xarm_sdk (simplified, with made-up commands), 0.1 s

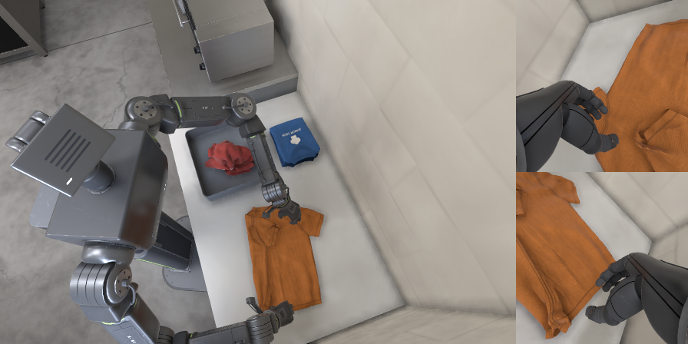R 461 -262 114, -18 -4 -98, 89 43 -18, 31, tips 12 17 105, 18 61 106, 3 61 105, -10 62 102, -23 63 92. L 488 56 111, -21 -4 -98, -93 30 19, 32, tips 13 -17 104, 18 -62 105, 3 -62 105, -10 -62 103, -23 -64 92. Base. Camera 448 -218 1208, -7 39 -92, 100 5 -5
right.set_servo_cartesian([461.2, -262.0, 114.1, -169.6, -2.5, 115.3])
right.set_gripper_position(328)
right.move_thumb(12.4, 17.5, 104.6)
right.move_index(17.9, 60.8, 105.8)
right.move_middle(3.4, 61.4, 105.3)
right.move_ring(-10.4, 61.6, 102.3)
right.move_little(-23.4, 63.4, 91.7)
left.set_servo_cartesian([487.7, 56.0, 111.3, 169.0, -5.9, -106.8])
left.set_gripper_position(334)
left.move_thumb(12.9, -17.4, 104.2)
left.move_index(17.6, -61.8, 105.2)
left.move_middle(3.4, -61.5, 104.8)
left.move_ring(-10.5, -62.2, 102.6)
left.move_little(-23.2, -63.7, 91.5)
base.move(0.0, 0.0, 0.0)

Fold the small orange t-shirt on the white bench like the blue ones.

right.set_servo_cartesian([499.1, -252.7, 149.1, -173.5, -1.5, 112.4])
right.set_gripper_position(331)
right.move_thumb(12.5, 17.2, 104.8)
right.move_index(17.8, 61.0, 105.9)
right.move_middle(3.4, 61.6, 105.4)
right.move_ring(-10.4, 61.7, 102.2)
right.move_little(-23.4, 63.6, 91.7)
left.set_servo_cartesian([525.8, 68.4, 146.3, 172.5, -3.2, -101.1])
left.move_thumb(12.8, -16.5, 104.7)
left.move_index(17.7, -62.4, 105.3)
left.move_ring(-10.9, -62.5, 103.4)
left.move_little(-23.1, -63.8, 91.5)
base.move(-0.2, 0.0, 0.0)
